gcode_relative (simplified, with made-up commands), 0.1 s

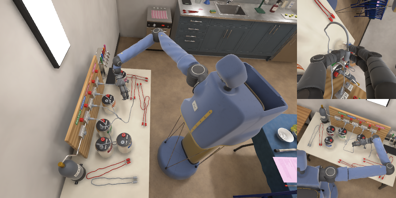R 558 -470 300, -8 84 -54, -20 51 84, 9, tips 0 -15 176, 15 14 178, -15 19 178. Base. Camera 657 349 1460, -21 -53 -82, -95 29 6

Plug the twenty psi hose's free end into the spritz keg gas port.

G91 G1 X7.6 Y-3.7 Z1.3 A3.0 B2.8 C-5.3 S0.0
